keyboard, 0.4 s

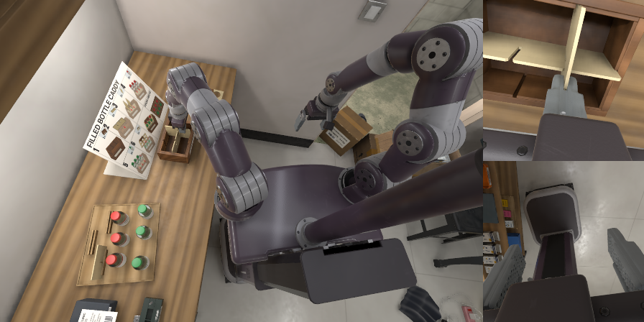R 341 685 478, 0 100 0, 99 0 13, 94. L -164 921 573, 0 100 0, 11 0 99, 2. Base. Camera 1019, 11 90 42, 99 -12 0

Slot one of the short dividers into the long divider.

L> f10 x2
